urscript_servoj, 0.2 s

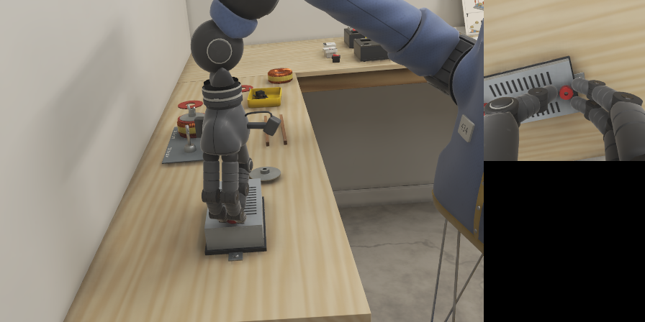R joints 127 7 -103 96 -77 35 116, 677 148 80, 0 0 -100, 45 89 0, 20, tips 0 -22 176, 15 20 177, -15 21 178. Torso joints 445. Camera 746 914 494, -10 -91 -40, -98 15 -9
servoj([2.2088, 0.1160, -1.8037, 1.6754, -1.3486, 0.6119, 2.0177])
rq_move(222)
set_thumb([0.000, -0.022, 0.176])
set_index([0.015, 0.020, 0.177])
set_middle([-0.015, 0.021, 0.178])
set_torso([0.445])

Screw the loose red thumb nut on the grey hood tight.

servoj([2.2480, 0.1078, -1.8561, 1.6776, -1.2905, 0.6467, 1.5921])
rq_move(215)
set_thumb([0.000, -0.023, 0.176])
set_index([0.015, 0.022, 0.178])
set_middle([-0.015, 0.023, 0.178])
set_torso([0.444])
